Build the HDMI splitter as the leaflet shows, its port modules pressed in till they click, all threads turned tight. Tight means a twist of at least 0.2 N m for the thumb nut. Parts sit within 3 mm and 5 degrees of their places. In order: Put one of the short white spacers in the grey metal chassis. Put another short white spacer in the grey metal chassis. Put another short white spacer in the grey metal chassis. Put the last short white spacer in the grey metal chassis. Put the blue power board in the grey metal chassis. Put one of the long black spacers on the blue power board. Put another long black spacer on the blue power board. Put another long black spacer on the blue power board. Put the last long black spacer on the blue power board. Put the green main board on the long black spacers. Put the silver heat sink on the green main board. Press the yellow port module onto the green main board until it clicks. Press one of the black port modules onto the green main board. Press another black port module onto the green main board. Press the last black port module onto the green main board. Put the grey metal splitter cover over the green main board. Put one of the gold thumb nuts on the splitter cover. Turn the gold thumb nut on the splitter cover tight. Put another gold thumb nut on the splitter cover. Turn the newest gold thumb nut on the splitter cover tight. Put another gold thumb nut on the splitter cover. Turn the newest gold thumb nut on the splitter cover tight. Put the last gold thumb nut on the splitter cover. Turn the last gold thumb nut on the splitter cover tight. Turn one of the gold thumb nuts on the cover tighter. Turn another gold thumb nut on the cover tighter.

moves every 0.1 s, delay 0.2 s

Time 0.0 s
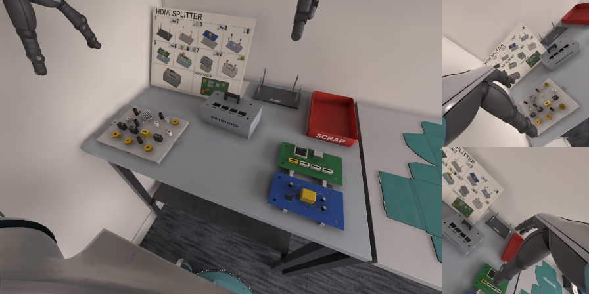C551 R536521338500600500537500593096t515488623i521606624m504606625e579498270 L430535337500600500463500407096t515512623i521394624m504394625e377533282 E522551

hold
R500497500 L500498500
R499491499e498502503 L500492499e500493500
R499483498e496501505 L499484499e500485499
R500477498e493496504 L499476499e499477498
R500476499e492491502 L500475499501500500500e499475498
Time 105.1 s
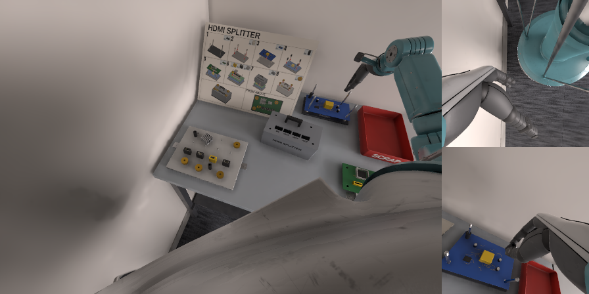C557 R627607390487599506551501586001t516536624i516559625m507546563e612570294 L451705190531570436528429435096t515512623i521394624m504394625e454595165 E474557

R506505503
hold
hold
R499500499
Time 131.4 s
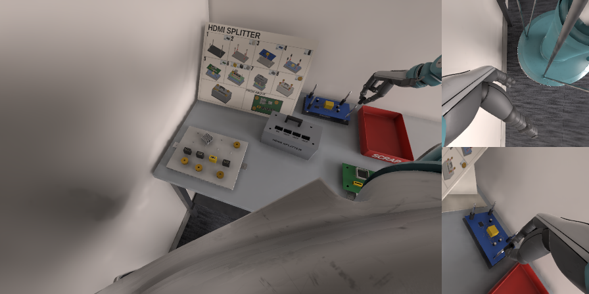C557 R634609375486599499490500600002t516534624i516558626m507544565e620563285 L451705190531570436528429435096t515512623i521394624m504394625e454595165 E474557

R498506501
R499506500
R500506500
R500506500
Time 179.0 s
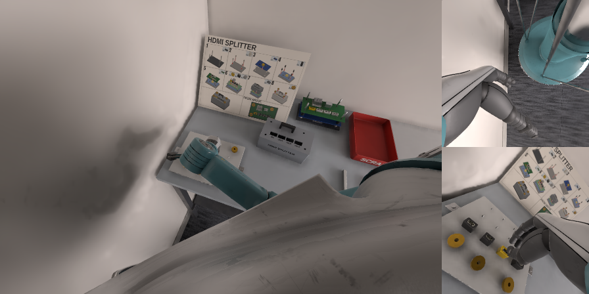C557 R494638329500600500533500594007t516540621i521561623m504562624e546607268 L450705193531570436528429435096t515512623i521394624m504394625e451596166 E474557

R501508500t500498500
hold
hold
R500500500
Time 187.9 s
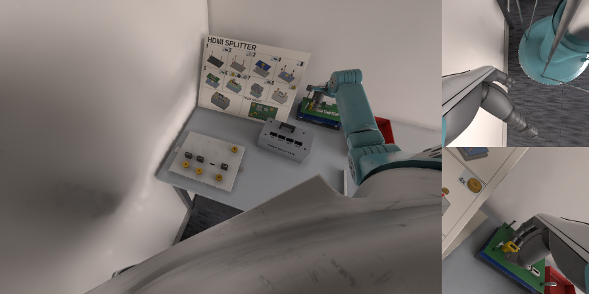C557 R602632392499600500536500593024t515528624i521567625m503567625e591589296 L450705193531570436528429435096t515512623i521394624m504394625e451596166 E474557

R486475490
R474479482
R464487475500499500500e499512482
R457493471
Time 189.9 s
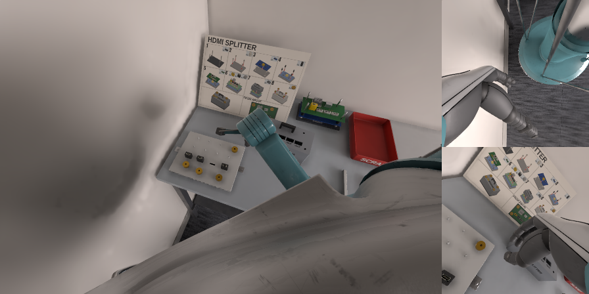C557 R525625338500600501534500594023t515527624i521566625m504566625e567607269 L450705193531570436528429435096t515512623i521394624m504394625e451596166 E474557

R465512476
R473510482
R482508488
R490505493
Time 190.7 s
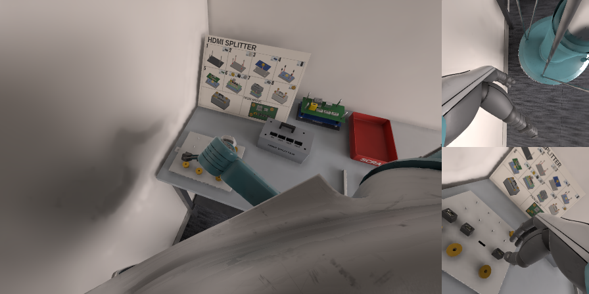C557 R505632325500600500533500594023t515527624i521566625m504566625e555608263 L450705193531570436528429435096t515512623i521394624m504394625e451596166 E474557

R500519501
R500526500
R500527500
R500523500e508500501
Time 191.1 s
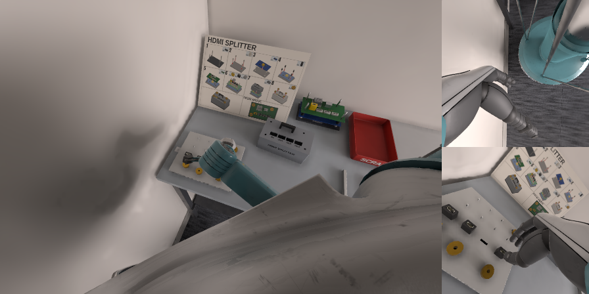C557 R505637325500600500533500594023t515527624i521566625m504566625e556608262 L450705193531570436528429435096t515512623i521394624m504394625e451596166 E474557

R501517500e509500505
R501509501e506500504
Re502500501
hold
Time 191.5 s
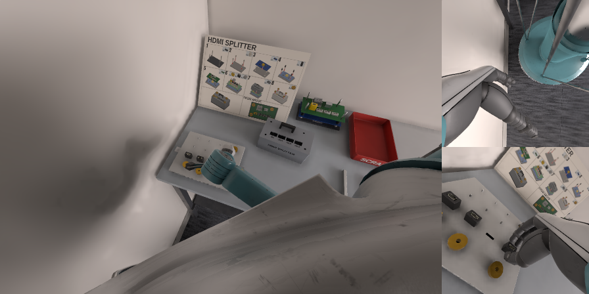C557 R506646325500600500533500594023t515527624i521566625m504566625e559608262 L450705193531570436528429435096t515512623i521394624m504394625e451596166 E474557

hold
Rt500504500i500496500m500495500
hold
Ri500496500
Rt500503500i500496500m500495500
Rt500503500i500496500m500495500
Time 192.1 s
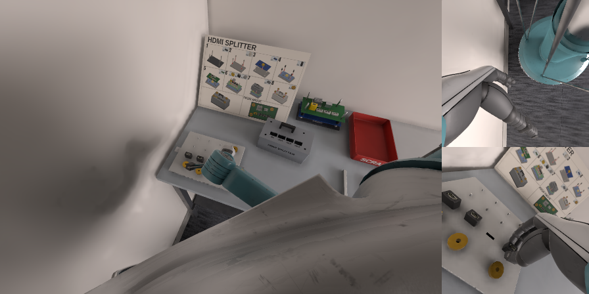C557 R506646325500600500533500595018t515530624i521563625m504563625e559608263 L450705193531570436528429435096t515512623i521394624m504394625e451596166 E474557

Rt500501500i500496500
Rt500502500i500499500m501499500
Rt501508498i500497499m501498499
Rt501513496i499494497m501497498
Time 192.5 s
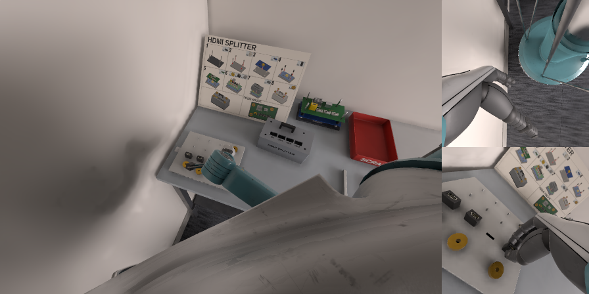C557 R506646325500600500533500595013t515531624i521560625m504559626e559608263 L450705193531570436528429435096t515512623i521394624m504394625e451596166 E474557

Rt501514495i499492497m500496497
R500495500t501514496i499491497m500494498
R500485500m500494498
R503473502
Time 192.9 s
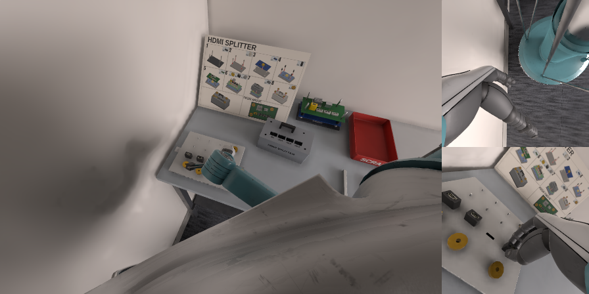C557 R506646325500600500533500595011t516533624i521560625m504559625e559608263 L450705193531570436528429435096t515512623i521394624m504394625e451596166 E474557

R509463506i500491497
R519460512
R530464519e513498519
R537470523e520496520
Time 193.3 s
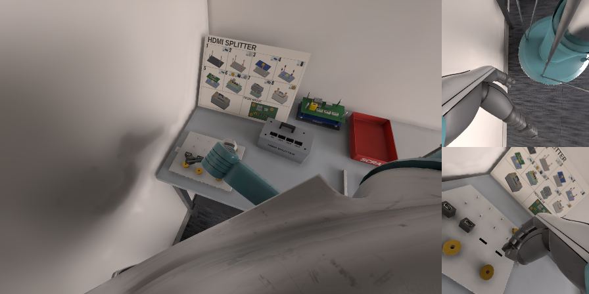C557 R507635326500600500533500595011t515533624i521559625m504559625e559608264 L450705193531570436528429435096t515512623i521394624m504394625e451596166 E474557

R541475526e523495518
R543480527e524494515
R545484527e526493513
R546487528e526492512
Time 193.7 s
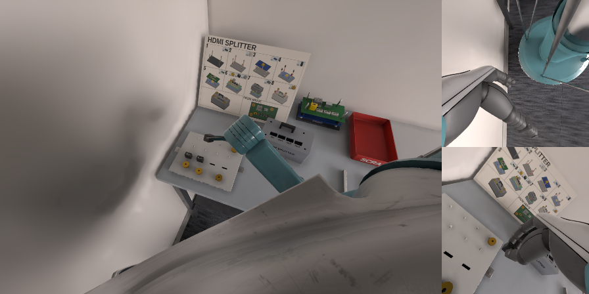C557 R522622335500600500533500595011t515533624i521559625m504559625e566606272 L450705193531570436528429435096t515512623i521394624m504394625e451596166 E474557

R546489528e526491510
R546491528e525491509
R546494528e525490508
R546496529
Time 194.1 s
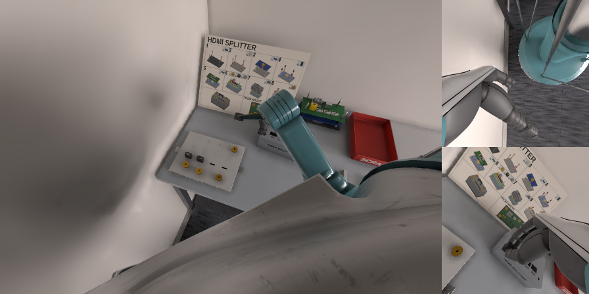C557 R541616347500600499533501595011t515533624i521559625m504559625e577603277 L450705193531570436528429435096t515512623i521394624m504394625e451596166 E474557

R547496529
R547497528
R547499528
R546501529
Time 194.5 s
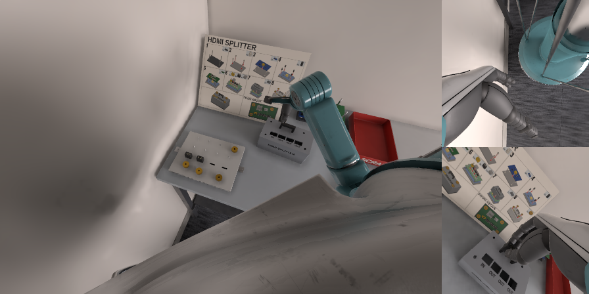C557 R560614359500600499533501595011t515533624i521559625m504559625e586599280 L450705193531570436528429435096t515512623i521394624m504394625e451596166 E474557

R546502529
R546504529
R547507528
R546509528
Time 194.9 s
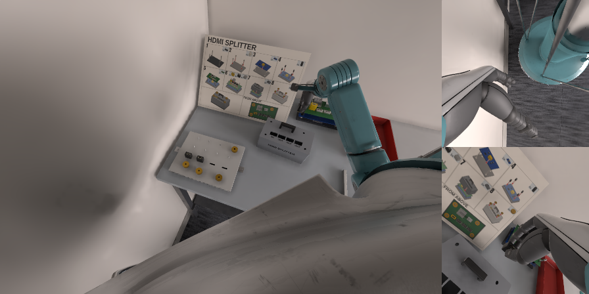C557 R580614371500600499533501595011t515533624i521559625m504559625e593593284 L450705193531570436528429435096t515512623i521394624m504394625e451596166 E474557

R545512527
R540517525
R533521520501501499500
R522521514
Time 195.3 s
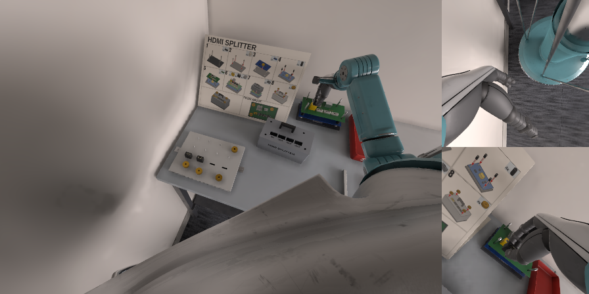C557 R597617382499600499533501595011t515533624i521559625m504559625e598588290 L450705193531570436528429435096t515512623i521394624m504394625e451596166 E474557

R511518507
R504513503
hold
hold
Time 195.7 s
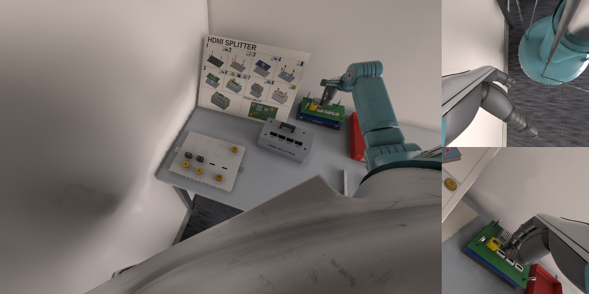C557 R610626389500600500533500594011t515533624i521559625m504559625e598585294 L450705193531570436528429435096t515512623i521394624m504394625e451596166 E474557

hold
hold
R500505499500497501500
R500509499500495501500
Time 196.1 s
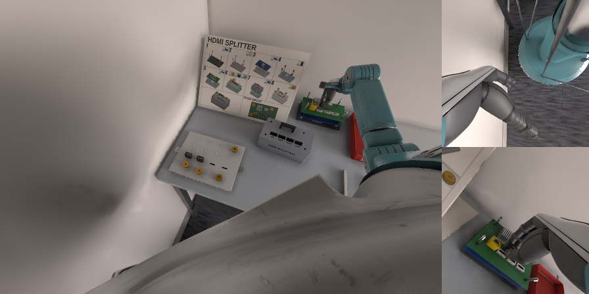C557 R610627390500600500533500594011t515533624i521559625m504559625e597585295 L450705193531570436528429435096t515512623i521394624m504394625e451596166 E474557

R500509499500496500500
R500507500
R500506500
R500505500
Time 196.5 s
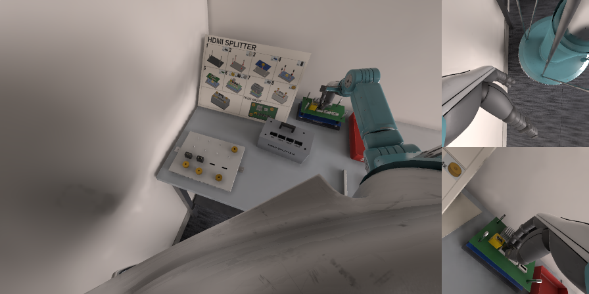C557 R610630389500600500529500596011t515533624i521559625m504559625e597586294 L450705193531570436528429435096t515512623i521394624m504394625e451596166 E474557

hold
hold
R499507499t501519493i499489496m500492496
R499509499t504534484i499479491m500487494
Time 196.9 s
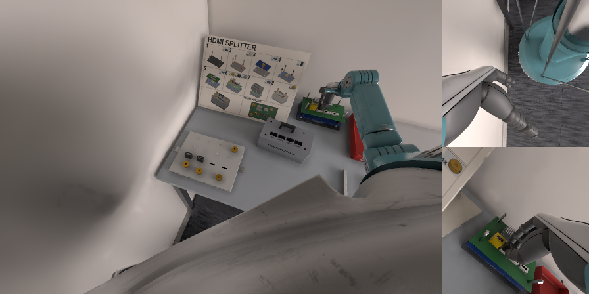C557 R610631390500600500529500596011t515533624i521559625m504559625e597586294 L450705193531570436528429435096t515512623i521394624m504394625e451596166 E474557

R500511498t507547471i498469483m501482490
R500513498t507547470
R499515497499500501500t507547470m502481490
R499518497i497468482m503482491
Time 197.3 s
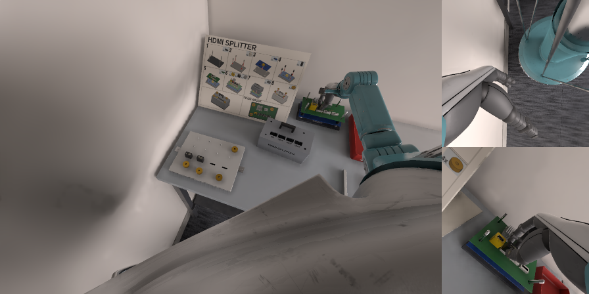C557 R610632390500600501528499596009t515534624i523558625m503558625e597586294 L450705193531570436528429435096t515512623i521394624m504394625e451596167 E474557

R500520497
R499522497
R499523496
R499523496
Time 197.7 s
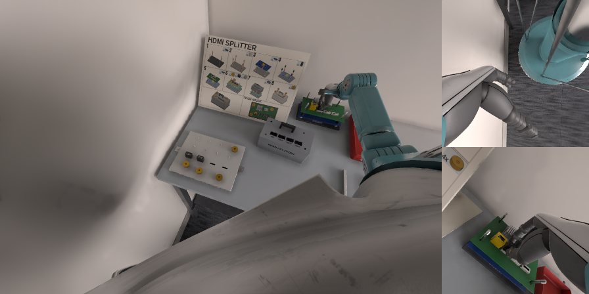C557 R610633390500600502528498596008t515535623i521559625m500558625e597586294 L451706193531570436528429435096t515512623i521394624m504394625e451596167 E474557

hold
R500522496
R500517497
R500511498
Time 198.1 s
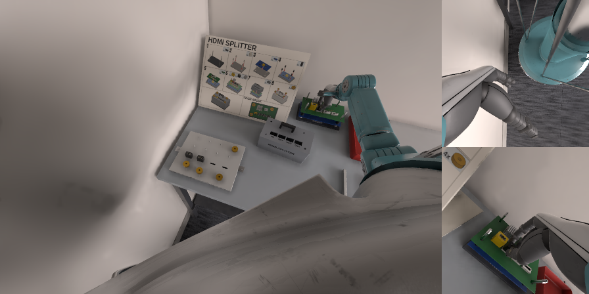C557 R611633391500600503528497596008t515534623i521559625m500557624e597587295 L451706193531570436528429435096t515512623i521394624m504394625e451596167 E474557

R500505499
R500501499
R500500499
hold
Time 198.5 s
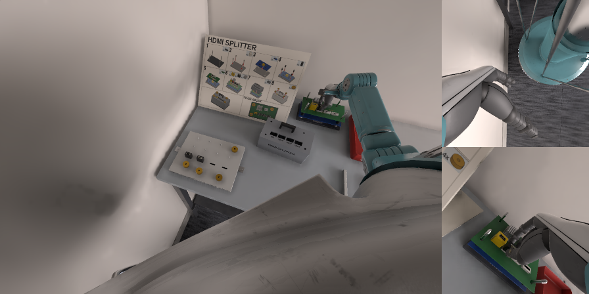C557 R610633390499600501528499596008t515534624i521559625m500557625e597586294 L450705193531570436528429435096t515512623i521394624m504394625e451596166 E474557

hold
Rt506540478i499473486m504485492
Rt502517494i500489496m502494498
Rt500499500i500501500m500501500
Rt500499500i500501500
Rt500499500i500502500m499502500
Rt500498500i500501500m500502500
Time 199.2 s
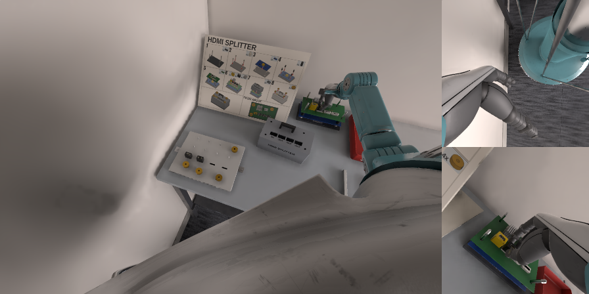C557 R610633389499600501528500596012t515533624i521560625m500559625e597586294 L450705193531570436528429435096t515512623i521394624m504394625e451596166 E474557

Rt500495500i500504500m500505500
Rt500495500i500506500m502507500
Rt500497500i500506500m502505500
Ri500502500m503502500
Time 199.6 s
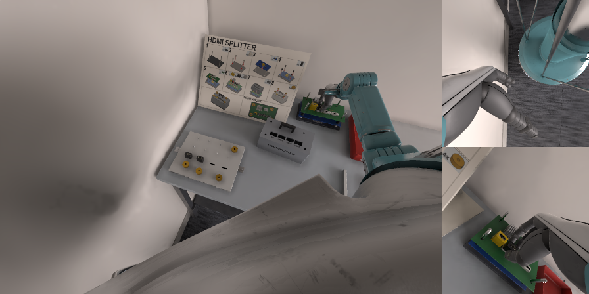C557 R610633389499600500528500596019t515529624i521564625m500563625e597586294 L450705193531570436528429435096t515512623i521394624m504394625e451596166 E474557

R500498500i500499500
R500490500m502499500
R499481500
R488476495
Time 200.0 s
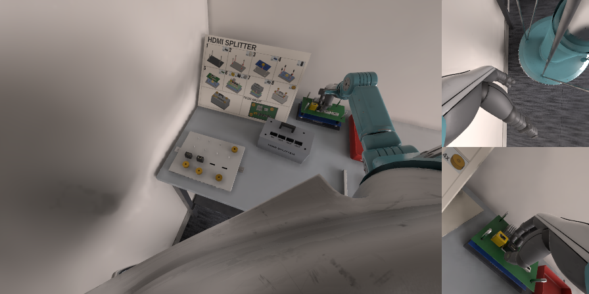C557 R610632389499600500528500596024t515527624i521567625m503566625e597586294 L450705193531570436528429435096t515512623i521394624m504394625e451596166 E474557

R474477489
R461483483
R452490479500501500500
R448495477e489514487
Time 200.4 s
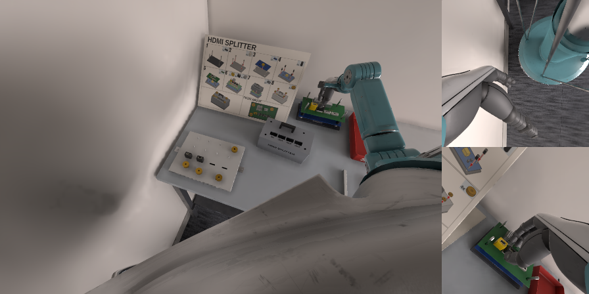C557 R603623386499600501529500596023t515527624i521566625m504566625e598587292 L450705193531570436528429435096t515512623i521394624m504394625e451596166 E474557

R447497477
R448498477499500500500
R447499478499501500500
R447500478
